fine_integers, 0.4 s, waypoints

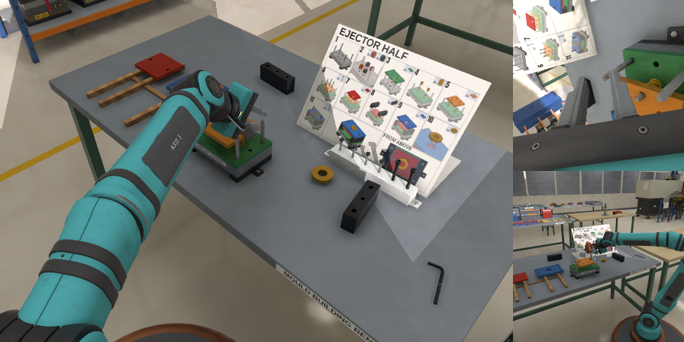R 457 304 171, 74 20 -64, -62 -17 -77, 26. Base. Camera 25 -404 793, 38 62 -69, 86 -51 1
45667,30411,17125,-18804,14331,-6656,2568,0,0,0

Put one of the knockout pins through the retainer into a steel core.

58053,21071,13084,-22053,16925,-3660,2568,6,10,-2
